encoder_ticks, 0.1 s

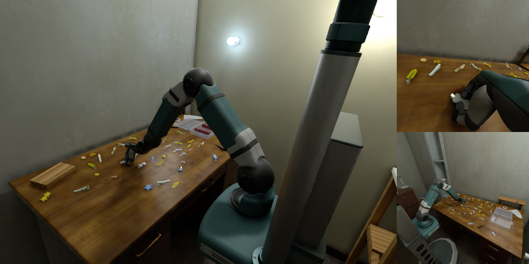R joints 5 40 109 -15 40, 681 -16 746, 29 37 -89, 81 -58 2, 4, tips 18 30 106, 19 54 108, 6 44 73. Torso joints 484. Base. Camera -67 573 1342, 47 -79 -41, -84 -54 8
2100,2502,3283,1883,2506,4,18,30,106,19,54,108,6,44,73,484,0,0,2048

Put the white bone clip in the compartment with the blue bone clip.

2100,2499,3284,1886,2505,0,18,34,105,19,52,106,6,44,70,484,0,0,2048
